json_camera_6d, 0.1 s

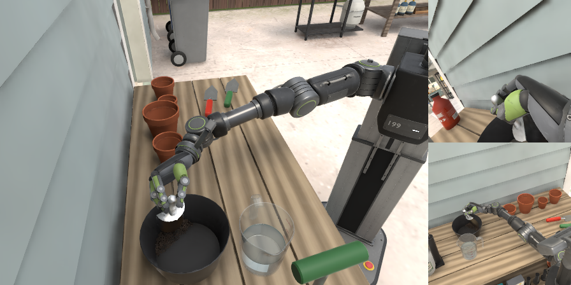R -91 128 591, 25 83 -49, -94 10 -31, 13, tips 17 34 113, 25 64 113, 6 62 114, -11 59 111, -28 61 99. Camera 1558, -2 -76 -65
{"arm": {"position": [-0.091, 0.128, 0.591], "rotation": [0.212, -0.542, -0.813, -0.945, 0.099, -0.312], "gripper": 0.013, "thumb": [0.017, 0.034, 0.113], "index": [0.025, 0.064, 0.113], "middle": [0.006, 0.062, 0.114], "ring": [-0.011, 0.059, 0.111], "little": [-0.028, 0.061, 0.099]}}

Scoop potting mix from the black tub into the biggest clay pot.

{"arm": {"position": [-0.091, 0.128, 0.591], "rotation": [0.212, -0.541, -0.814, -0.945, 0.099, -0.312], "gripper": 0.000, "thumb": [0.020, 0.065, 0.098], "index": [0.023, 0.048, 0.108], "middle": [0.006, 0.055, 0.111], "ring": [-0.012, 0.051, 0.108], "little": [-0.028, 0.060, 0.099]}}
